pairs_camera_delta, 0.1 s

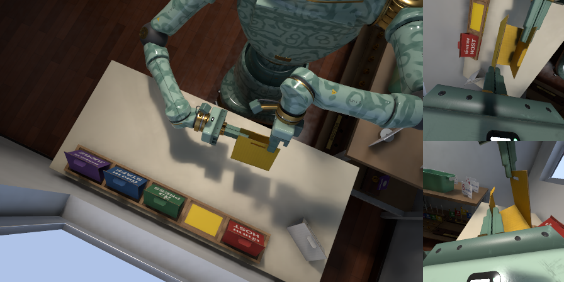R 100 -15 934, 94 33 -6, -29 74 -60, 1. L 166 16 843, -16 64 75, 30 -70 65, 1. Base. Camera 1062, 0 -23 -97

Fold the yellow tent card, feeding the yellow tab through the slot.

R: position x=-1 y=+0 z=-1 rotation rx=+2.0 ry=+1.4 rz=-0.4 grip=-1 | L: position x=+1 y=-1 z=+2 rotation rx=+0.3 ry=+0.8 rz=+0.3 grip=-1 | base forward=+0 left=+0 turn_left=+0.0
